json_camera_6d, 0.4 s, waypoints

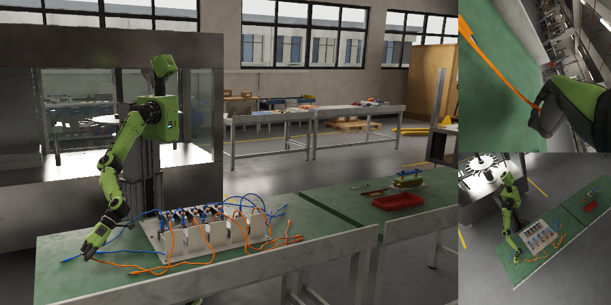R -537 404 1389, -54 82 16, -8 14 -99, 0, tips 18 37 105, 18 57 107, 6 46 61, -10 44 54. Base. Camera 1629, 1 -97 -24
{"arm": {"position": [-0.537, 0.404, 1.389], "rotation": [0.836, 0.549, 0.013, -0.080, 0.144, -0.986], "gripper": 0.000, "thumb": [0.018, 0.037, 0.105], "index": [0.018, 0.057, 0.107], "middle": [0.006, 0.046, 0.061], "ring": [-0.010, 0.044, 0.054]}, "base": [0.000, 0.000, 0.000]}

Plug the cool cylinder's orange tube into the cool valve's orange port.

{"arm": {"position": [-0.631, 0.382, 1.374], "rotation": [0.767, 0.637, -0.078, -0.134, 0.039, -0.990], "gripper": 0.000, "thumb": [0.019, 0.048, 0.099], "index": [0.022, 0.044, 0.099], "middle": [0.006, 0.045, 0.062], "ring": [-0.010, 0.044, 0.054]}, "base": [0.000, 0.000, 0.000]}
